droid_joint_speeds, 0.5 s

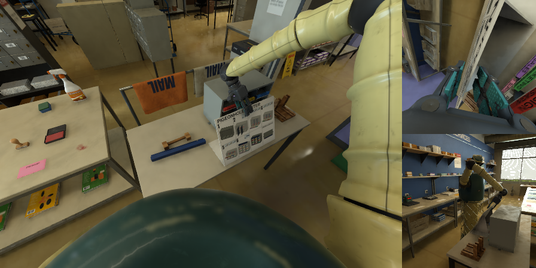R joints 123 10 34 92 -58 -84 -79, 739 -163 244, -24 -55 -80, 68 49 -55, 30. Torso joints 765. Base. Head 8 51. Camera 125 9 767, 62 8 -78, 14 -99 0

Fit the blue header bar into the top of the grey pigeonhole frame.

[0.10, -0.11, 0.15, -0.11, 0.16, -0.18, 0.00, 0.54, 0.001, 0.000, 0.000, 0.000, 0.00, 0.00]
